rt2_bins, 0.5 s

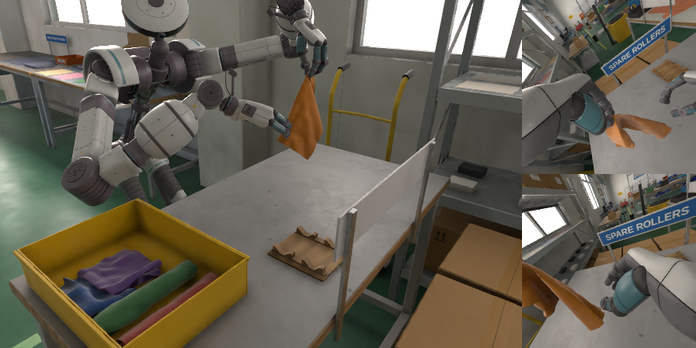R 736 9 1084, 13 79 -59, 99 -16 0, 30, tips 21 33 153, 29 83 155, 6 82 154. L 733 173 1243, -1 0 -100, -100 7 1, 0, tips 22 -52 151, 29 -69 154, 6 -65 152. Base. Camera 1429 -954 1465, -57 71 -42, 78 63 1

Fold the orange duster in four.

0 129 104 134 134 127 122 189 128 129 128 128 127 128 128 128 128 128 128 128 128 128 128 255 128 128 128 128 128 128 128 128 128 128 128 128
